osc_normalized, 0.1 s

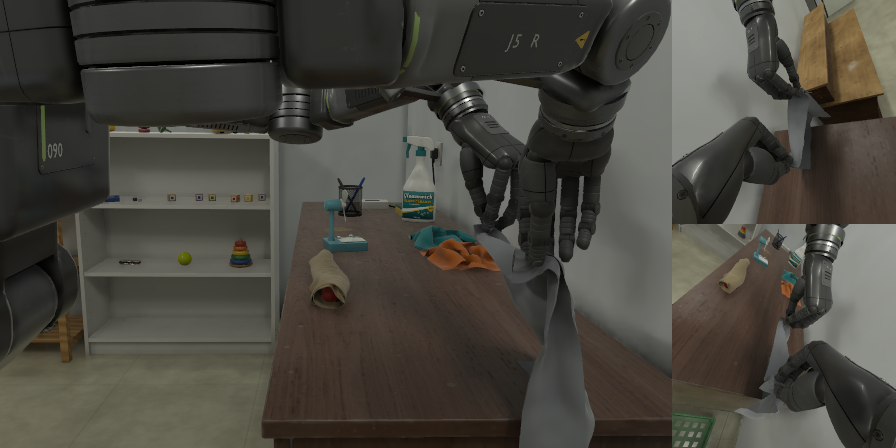R 597 -156 986, 0 0 -100, 27 96 0, 0, tips 16 39 124, 22 54 126, 4 53 125, -12 48 121, -27 50 109. L 597 -8 987, 5 2 -100, -53 85 0, 0, tips 9 -42 124, 18 -48 125, 3 -49 126, -12 -47 122, -28 -49 109. Base. Camera 377 -670 1108, 4 98 -18, 100 -4 1

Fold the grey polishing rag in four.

[-0.032, 0.003, -0.040, 0.000, 0.000, 0.000, 1.00, 0.000, 0.000, 0.000, 0.000, 0.000, 0.000, 0.000, 0.000, 0.000, 0.000, 0.000, 0.000, 0.000, 0.000, 0.000, -0.035, -0.002, -0.043, 0.000, 0.000, 0.000, 1.00, 0.000, 0.000, 0.000, 0.000, 0.000, 0.000, 0.000, 0.000, 0.000, 0.000, 0.000, 0.000, 0.000, 0.000, 0.000, 0.000, 0.000, 0.000]
